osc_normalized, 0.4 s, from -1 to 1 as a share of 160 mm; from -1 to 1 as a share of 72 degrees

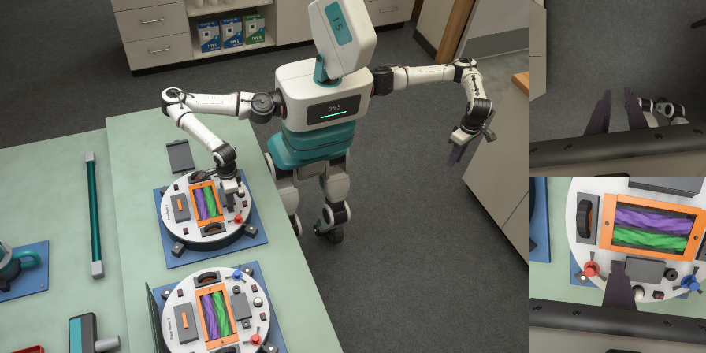R 244 -428 126, 0 0 -100, -100 3 0, 0. L 382 399 207, 0 0 -100, 32 -95 0, 25. Base. Camera 1210 -604 1440, -61 20 -77, 31 95 -1

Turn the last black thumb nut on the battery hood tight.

[-0.002, 0.156, -0.065, 0.000, 0.000, 0.000, 1.00, 0.000, 0.000, 0.000, 0.000, 0.000, 0.000, 0.61, 0.000, 0.000, 0.000]
